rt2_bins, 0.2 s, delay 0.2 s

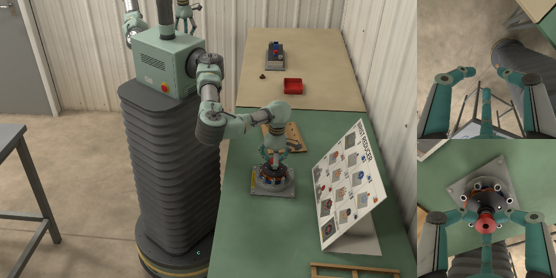R 38 -540 962, 0 0 -100, -93 37 0, 30, tips 0 -24 132, 19 11 132, -20 12 132. L 354 250 1196, 0 0 -100, 23 -97 0, 45, tips 0 31 147, 27 -15 147, -27 -15 147. Base. Camera -998 -1204 1965, 58 57 -59, 68 -73 -4

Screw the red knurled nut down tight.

0 129 129 128 127 129 131 196 128 125 129 133 130 130 124 131 130 128 128 128 128 128 128 174 128 128 128 128 128 128 128 128 128 128 128 128
